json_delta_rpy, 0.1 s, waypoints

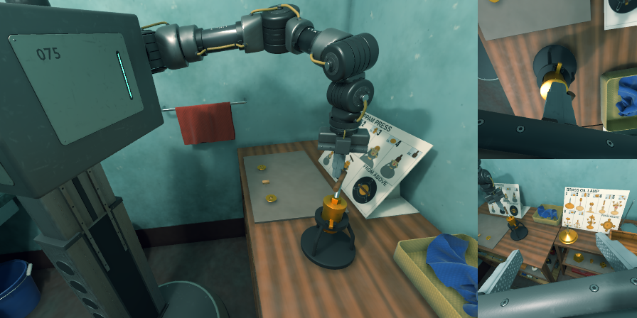R 488 -464 527, 62 63 -47, 74 -67 8, 110. L 608 216 247, -1 0 -100, 100 -3 -1, 0. Base. Camera 533 -343 586, -30 83 -48, 95 30 -8

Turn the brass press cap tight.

{"right": {"position": {"x": 0.2, "y": -0.9, "z": -0.2}}, "left": {"position": {"x": 26.9, "y": -18.6, "z": 0.4}, "rotation": {"roll": -0.1, "pitch": -0.3, "yaw": 6.1}}, "base": {"forward": 0.2, "left": 0.0, "turn_left": 0.0}}
